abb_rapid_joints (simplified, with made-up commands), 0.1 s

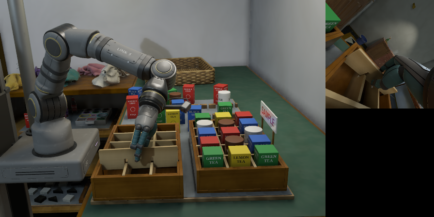R joints 48 30 25 84 -69 80 95, 396 -367 84, -25 -22 -94, -21 -94 28, 9, tips 13 24 105, 13 54 106, 5 37 64. Torso joints 381. Base. Camera 477 -1046 415, -3 95 -31, 100 2 -4
MoveAbsJ [48.1,29.6,25.1,84.3,-68.5,79.7,95.1], v10, fine, tool0;
g_MoveTo 8.9;
Set_thumb [13.0,23.9,104.9];
Set_index [12.9,54.0,105.6];
Set_middle [4.8,36.8,63.8];
Set_torso [381.3];
Set_base [0.0,0.0,0.0];

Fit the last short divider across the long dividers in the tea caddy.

MoveAbsJ [49.0,28.1,25.6,86.7,-68.9,77.1,91.9], v100, fine, tool0;
g_MoveTo 8.6;
Set_thumb [12.7,23.7,104.9];
Set_index [13.3,55.2,106.1];
Set_middle [4.7,36.8,65.0];
Set_base [0.0,0.1,0.0];
